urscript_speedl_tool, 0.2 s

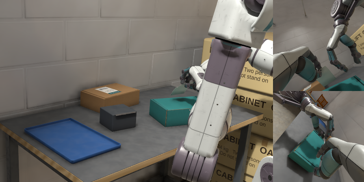R 356 424 1642, -9 96 28, -92 2 -39, 37, tips 21 29 153, 30 87 155, 6 86 154. L 254 392 1556, -34 53 78, 27 84 -46, 0, tips 22 -50 152, 30 -66 154, 6 -66 154. Base. Camera 571, 2 27 96, 100 -6 0

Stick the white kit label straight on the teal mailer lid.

speedl(in_tool([0.000, 0.000, 0.000, 0.00, 0.00, 0.00]), a=5) # right
rq_move(175) # right
set_thumb([0.000, 0.000, 0.000]) # right
set_index([0.000, 0.000, 0.000]) # right
set_middle([0.000, 0.000, 0.000]) # right
speedl(in_tool([0.003, 0.001, -0.001, 0.00, 0.00, 0.00]), a=5) # left
rq_move(255) # left
set_thumb([0.000, 0.000, 0.000]) # left
set_index([0.000, 0.000, 0.000]) # left
set_middle([0.000, 0.000, 0.000]) # left
set_base([0.000, 0.000, 0.00])
